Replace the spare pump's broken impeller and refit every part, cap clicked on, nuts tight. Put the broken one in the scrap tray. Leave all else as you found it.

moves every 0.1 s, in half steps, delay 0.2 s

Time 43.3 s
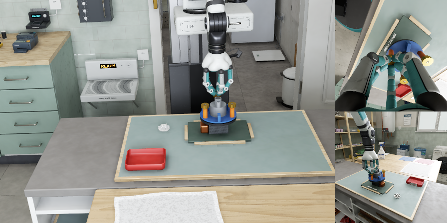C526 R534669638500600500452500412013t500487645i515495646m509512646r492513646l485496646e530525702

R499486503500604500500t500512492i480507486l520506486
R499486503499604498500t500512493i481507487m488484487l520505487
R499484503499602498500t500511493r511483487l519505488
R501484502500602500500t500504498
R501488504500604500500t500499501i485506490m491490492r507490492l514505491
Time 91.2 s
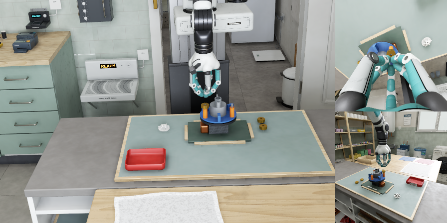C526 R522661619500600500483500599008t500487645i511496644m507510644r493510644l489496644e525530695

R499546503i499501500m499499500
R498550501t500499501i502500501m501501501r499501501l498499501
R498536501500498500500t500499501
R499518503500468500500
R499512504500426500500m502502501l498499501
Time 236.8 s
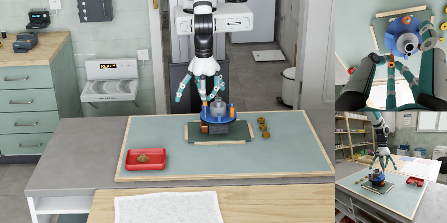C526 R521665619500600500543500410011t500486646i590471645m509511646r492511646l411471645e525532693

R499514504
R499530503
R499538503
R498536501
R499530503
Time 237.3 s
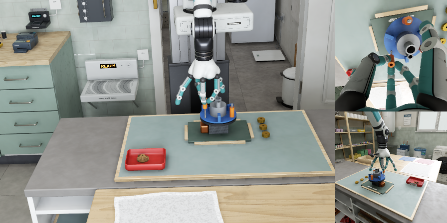C526 R521668619500600500543500410011t500486646i590471645m509511646r492511646l411471645e525534692

R499522503
R499516503
R499510503
R499504503
hold
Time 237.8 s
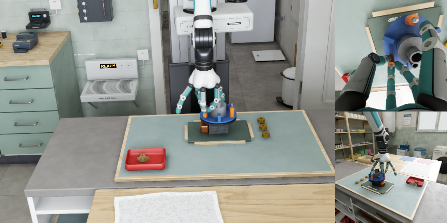C526 R521676619500600500543500410011t500486646i590471645m509511646r492511646l411471645e524538688

hold
Rt500505497m498497498r502497498
Rt500501500m500499500r500499500
Rt500499500m500501500r500501500
Rt500499500m500501500r500501500
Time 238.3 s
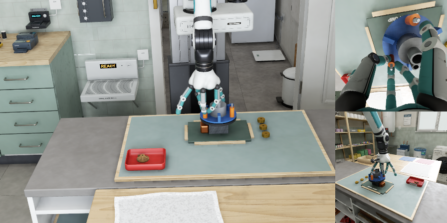C526 R521676619500600500543500410011t500487646i590471645m509511647r492511646l411471645e524538688

Rt500499500m501501500r500501500
Rt500499500r499501500
Rt500495499i501500499m503504499r497504499l498500499
Rt500494500i512496493m503504500r497504500l489496494
Rt500496500i513496492l484495491
Ri513496492l485495490
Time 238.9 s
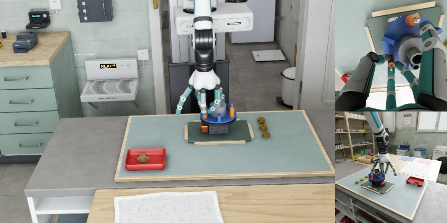C526 R521677619500600500543500410017t500483647i590471645m510513647r490513647l410471645e524538687

Ri512496491r499501500l488496491
Ri510497492l492497493
Rl494498495
Ri503499497
R498490501
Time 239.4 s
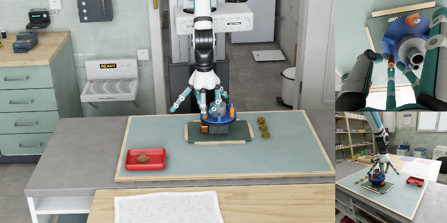C526 R521677619500600500543500410025t500479647i609465632m512516647r488517647l390464632e524538687

R499478503
R499462503500498500500
R499446503500496500500
R501434504500480500500
R506426504500456500500
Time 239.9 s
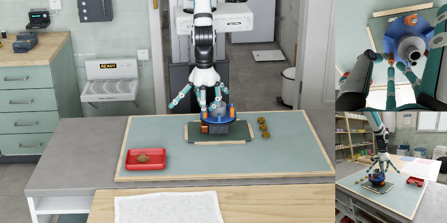C526 R521672619500600500544500410025t500479647i612464630m512516647r488517647l387463629e525536690

R518436509500442500500
R531456515500442500500
R540482518502446499500
R540508518502450499500
R531524515500456500500
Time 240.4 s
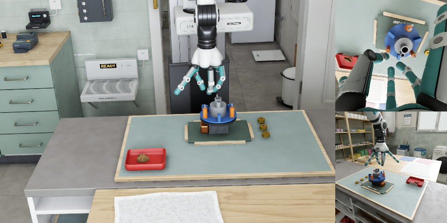C526 R525657620500600500574500433025t500479647i612464630m512516647r488517647l387463629e527528698

R516530509500464500500
R504522505499476498500
R499510503
hold
hold
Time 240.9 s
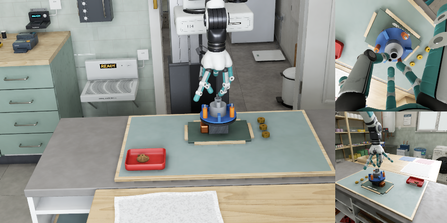C526 R532662623500600500593500464025t500479647i612464630m512516647r488517647l387463629e529529697

hold
Rt500496501i499500501m502503501r498503501l501501501
Rt500480506i493502506m512517505r488516505l507503506
Rt500458506i483505512m526536506r474536506l517505512
Rt500445500i477507514m534548500r466547500l523507514
Rt500452494i480507511m529540494r471540494l520506511
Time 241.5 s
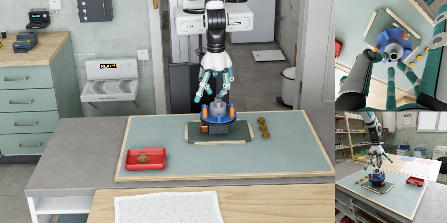C526 R532662623500600500593500464037t500473649i611464631m516521649r484521648l390464631e529529697

Rt500471493i488504506m517524493r483524493
Rt500487496
hold
Rt500499500
Rt500501500
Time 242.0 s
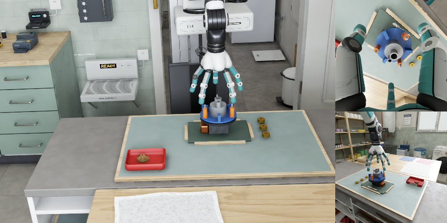C526 R532662623500600500593500464158t500410647i586472646m552571647r448571647l414472646e529529697

R501498502t500508500i496501500m498497500r502497500l504501500
R506498504t500511500i493502500m496494500r504494500l507503500
R511498507t500512500i491503500m495492500r506492500l509503500
R514498510t500509500i490503500m494492500r506492500l510503500
R519498510t500506500i490503500m494492500r506492500l510503500
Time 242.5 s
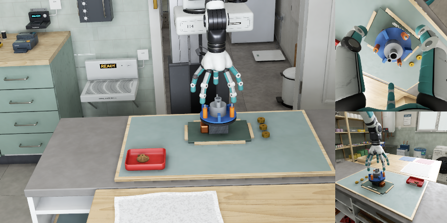C526 R533662623500600500593500464153t500417647i581473647m550569647r450569647l419473647e530529697

R521498512t500505500i490503500m494492500r506491500l510503500
R526498512t500504500i490504500m494491500r506491500l510504500
R528498513t500505500i489504500m494491500r507491500l511504500
R531498515t500506500i489504500m493491500r507491500l511504500
R536498517500500500500t500508500i489503500m493491500r507491500l511503500
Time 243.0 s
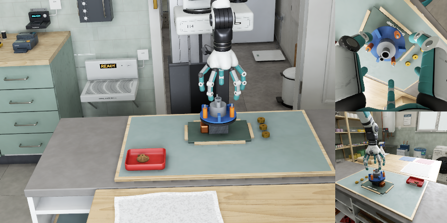C526 R539662626500600500593500464124t500428647i566478647m541556647r459555647l434479647e532528698

R538498518t500508500i489503500m493491500r507491500l511503500
R540498518t500508500i489504500m493491500r507491500l511503500
R538498518t500509500i489504500m493491500r507490500l511504500
R541498520t500509500i489504500m493491500r507490500l511504500
R541498520t500509500i489504500m493491500r507490500l511504500
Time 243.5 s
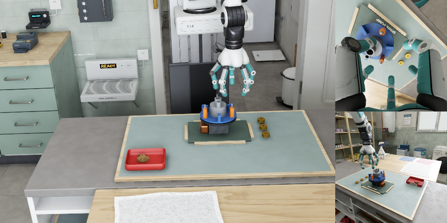C526 R549662629500600500593500464094t500439647i549484647m531543647r470542647l450484647e536527700

R541498520t500510500i489504500m493490500r507490500l511504500
R541498520t500511500i489503500m493490500r507491500l511504500
R540498518t500511500i489503500m493490500r507491500l511504500
R538498516t500511500i495502500m496495500r503495500l505501500
R533498516t500511500i495502500m497495500r503496500l505501500
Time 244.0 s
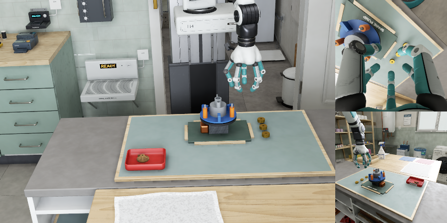C526 R560662634500600500593500464060t500455647i533489647m521529647r480528647l467489647e541526703

R531498515t500511500
R528498513t500502499i496501499m497496498r502496499l504501499
R524498513t500504498i492502497m495493497r505493497l509503497
R521498512t500503500i499500500m500500499r500500499l501500500
R519498510t500503500i498501499m499499499r501499499l502501499
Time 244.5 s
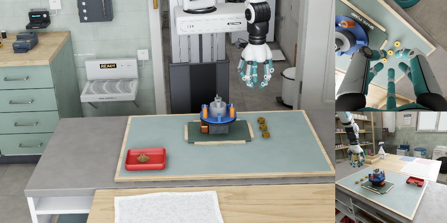C526 R569662638500600500593500464038t500470647i525492647m515521647r485521647l475492647e545526704

R513498508t500504499i495502498m497496498r503497498l505502498
R511498507t500501500i503499501m502502501r498502501l497499501
R508498506
R504512505i505498502m503504502r497504502
R501532504
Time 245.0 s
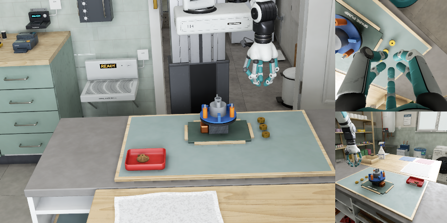C526 R575662640500600500593500464029t500474645i520494645m512517645r488517645l480494645e547526705

R499560503
R498588501
R496600501
R497598503
R497582503
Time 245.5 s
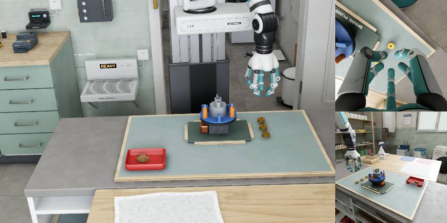C526 R575674640500600500593500464036t500474646i525492647m515520646r485521647l475492647e551532698

R499560503
R499534503
hold
R498500501
hold
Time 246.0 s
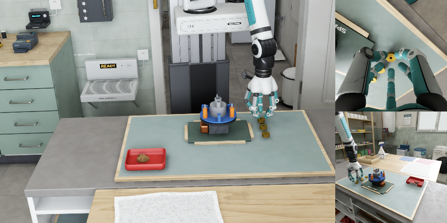C526 R575694640500600500593500464036t500474646i525492647m515520646r485521647l475492647e555544688

hold
R498512501
R498526501
R498528501
R498520501
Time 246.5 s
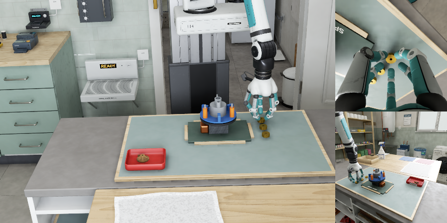C526 R575695640500600500593500464036t500474646i525492647m515520646r485521647l475492647e555545688

hold
hold
hold
hold
Rt500501500i498501500m499499500r501499500l502501500
Rt500504500i495502500m497496500r503496500l505502500
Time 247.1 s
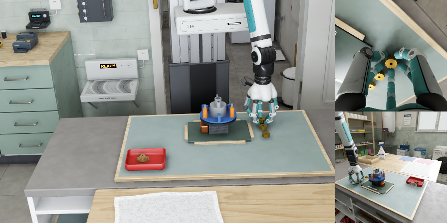C526 R575700640500600500593500464036t500474646i525492647m515520646r485521647l475492647e556548686

hold
Rt500504501i495502500m497496500r503496500l505502500
Rt500504501i495502500m497496500r503496500l505502500
Rt500505500i499500500m497496500r503496500l505501500
Rt500501499m500500499l501500499
Rt500504498i493502497m496495497r503496497l506502497
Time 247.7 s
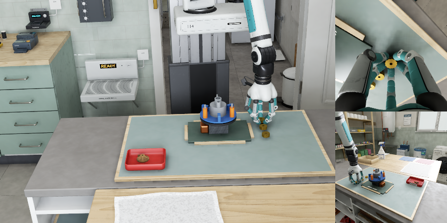C526 R575700640500600500593500464025t500479647i520494648m512516647r488516647l480494647e556548686

Rt500508496i488504494m494491494r506492494l511503494
Rm494492495r505493495l510503495
Rt500507497
R496486501500496500500
R496468501500490500500
R494448502500478500500
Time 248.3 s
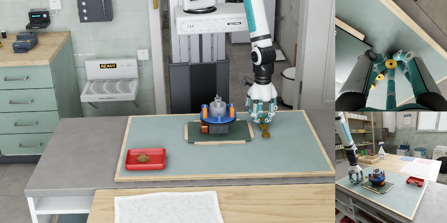C526 R575700640500600500593500464022t500480647i519494647m511516646r489515646l481494647e556548686

R488432502500462500500
R473414501500446500500
R456404501500436500500
R432410499500430500500t500508496i488504494m495491495r506491495l512503494
R411424500500428500500t500509495i487505493m494490494r507490494l513503493
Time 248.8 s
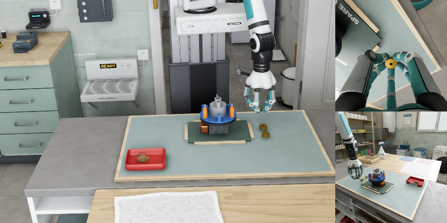C526 R573686640500600500600500491022t500480647i519494647m511516646r489515646l481495647e552538692

R396444499500426500500m494489494
R391460498501428502500
R398476500501436502500
R413486499501446502500
R434494500501460502500
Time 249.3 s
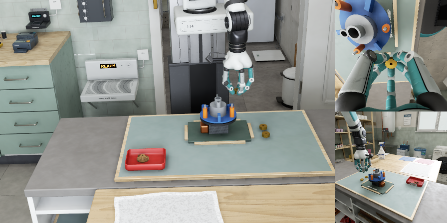C526 R549668639500600500585500553022t500480646i519494647m511515646r489515646l482495647e537526702

R455496499500472500500
R475496502500486500500
hold
R499498503
hold
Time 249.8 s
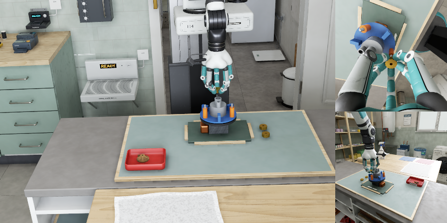C526 R534666638501600500563499578022t500480646i519494647m511515646r489515646l482495647e530524703

hold
R498504501
R501508502
R501510502
R499510503
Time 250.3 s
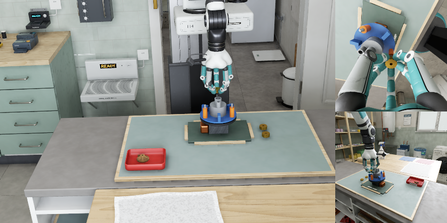C526 R534667638500600500563500578022t500480646i519494647m511515646r489515646l482495647e530525703

R496508501
R498506501
R499504503
R499500503
hold
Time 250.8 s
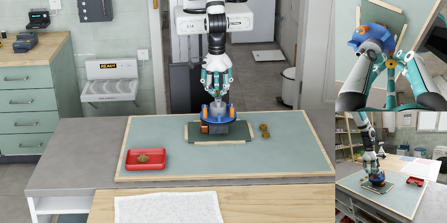C526 R534669638500600500563500578022t500480646i519494647m511515646r489515646l482495647e530526701

hold
R499502503
R499506503
R499508503t500508496m494488494r508490493
R498508501
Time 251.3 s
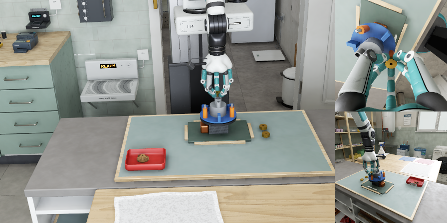C526 R534670638500600500563500578022t500480646i519494647m511515646r489515646l482495647e530526700

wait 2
Rt500506497i490504495m495491495r505493495l509502495
Rt500502499i496501499m498497499r502497499l503501499
Rt500499500i501500500m500501500r500501500l499500500
hold
Rt500499500m501500500r500500499
Rt500499500i501500500m501500500r499500500l499499500
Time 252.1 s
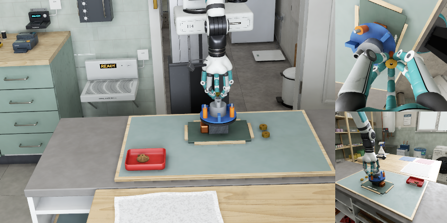C526 R534671638500600500563500578025t500479647i520494647m512517647r489516647l481495647e531527699

Rt500497500i503499500m502502500r498502500l497499500
Ri503499499m502502499r498503500
Rl498499500
R497498503m501502500r499502500l498499500
R497496503r499501500
R497482503m500501500
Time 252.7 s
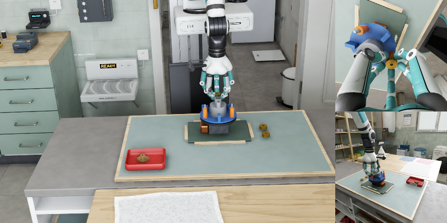C526 R534672638500600500563500578031t500476647i523493647m514519646r487519646l478494647e531527699

R499470503500494500500
R499474503500470500500i499500500
R499486503500446500500
R498492501500434500500
R498492501500436500500
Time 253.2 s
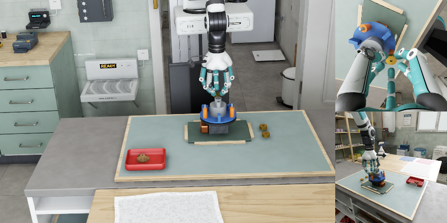C526 R534667639500600500555500583032t500476647i524493646m514520646r486520646l477493647e530525702

R497494503500460500500
hold
R499498503500498500500
R498498501
Rt500502500i499500500m499499500r500499500l502500500
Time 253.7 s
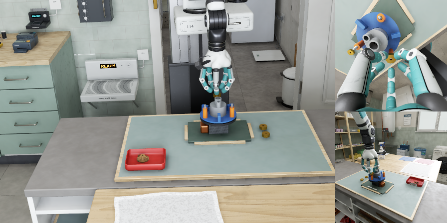C526 R534666639500600500517500599032t500476647i523493646m514520646r486520646l477493647e530524703

Rt500505500i496501500m497496500r502496500l505501500
Rt500505500m495493500
Rt500505500i496502500m497496500r502496500l505502500
Rt500505500i495502500m497496500r503496500l505502500
Rm498497500l505501500
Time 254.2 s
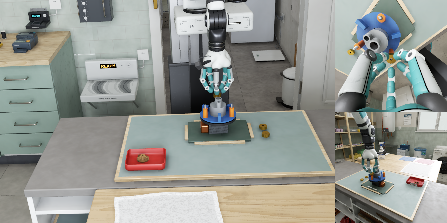C526 R534666638500600500516500599025t500480647i520493647m512517647r488517646l480493647e530525703

Rt500503499i496501498m497496498r503497498l505501498
Rt500511494i485505492m490487491r509488492l515505491
Rt500501500i499500500m500499500r500499500l501501500
R499506503t500504498i493502497m496495497r504495497l507502497
R499512503t500499500i501500500m500500501r500500501l500500501
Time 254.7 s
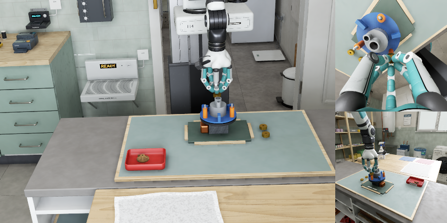C526 R534666638500600500516500599008t500487645i512496644m507509644r492511644l489496644e530525703

R498514501t500497501i502499502m502503502r499502502l496499502
R498514501499506498500t500497502
R499510503499544498500
R499510503500584500500l496498502
R499510503500604500500i502500502m502503502r498501502
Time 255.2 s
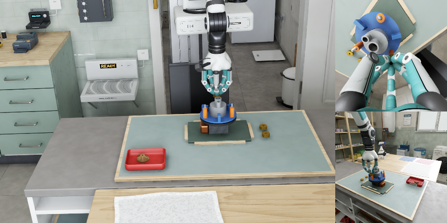C526 R534668638500600500518500598010t500486646i513496645m507510645r492511645l489497645e530526701

R499510503500610500500i503500502m503504502l496498502
R499510503500610500500r498502502l495498502
R499510503500610500500i504500502m503504502r497502502l495498502
R499510503500610500500
R499510503500610500500m503504503l495498503
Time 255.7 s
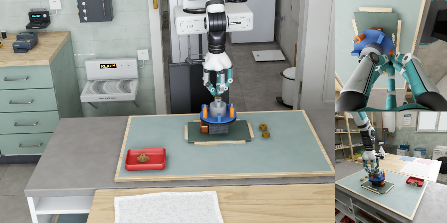C526 R534668638500600500587500549011t500485647i513496646m508510646r493511646l487496646e530526701

R499510503502610499500i505499503m503505503r496503503
R499510503502610499500
R499510503500610500500l495498503
R499510503500610500500m503506503r495503503
R499510503500610500500i506500503r495504503l494498503
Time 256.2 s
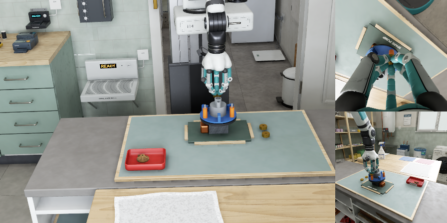C526 R534668638500600500593500462012t500485647i513495646m508511646r493511646l487496646e530526701

R499510503500610500500m504506503
R499510503500610500500i507500503r494504503
R499510503499610498500r494505503
R499510503499610498500m504506503l494498503
R499510503502610499500i507500503l494498503
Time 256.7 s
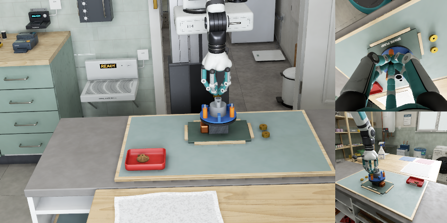C526 R534668638499600500508500400012t500485647i512495646m508511646r492511646l487495646e530526701

R499510503502608499500i507500503
R499510503500608500500m499498499r495505503
R499510503500610500500i508500503m497496498
R499510503499610498500
R497510503499610498500
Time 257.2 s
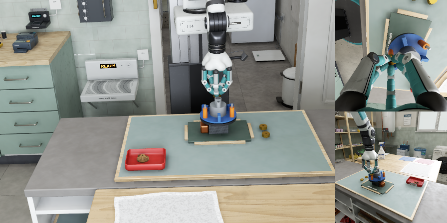C526 R534668638500600500421500438017t500485647i513496646m512516649r491511646l486496646e531526701

R497510503500610500500i502499501r495505503
R499510503500610500500i496500499
R499510503500610500500i495500498
R498510505500610500500i496500498r496505503l495497503
R499510504500610500500
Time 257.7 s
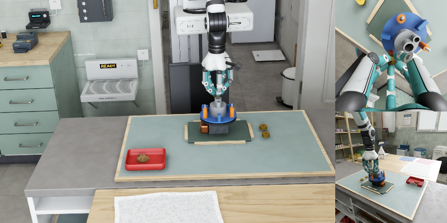C526 R534668638500600500405500532015t500485647i519495648m509513647r491512646l485496646e530526701

R499510504498610501500l495496504
R499504503498582501500i499500500
R499496503500538500500
R499494503500484500500r496505503
R499496503498432501500r502498499l497497501
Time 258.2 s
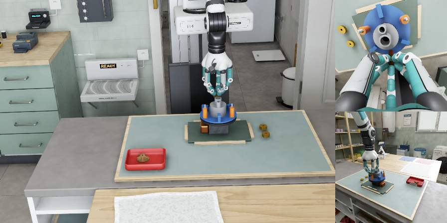C526 R534668638500600500469500595015t500485647i515495647m509513647r491513647l486496647e530526701

R499496503500402500500r504496498l503501498
R497496503500392500500l504503497
R497498503500392500500
R499500503500392500500r501499499
R499500503500392500500
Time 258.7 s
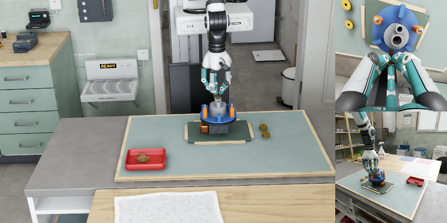C526 R534667638500600500422500562015t500485647i514495647m509513647r490513648l484494648e530525702

R498498501499392498500
R498498501499392498500
R498498501500392500500
R497500503500392500500
R499500503500392500500
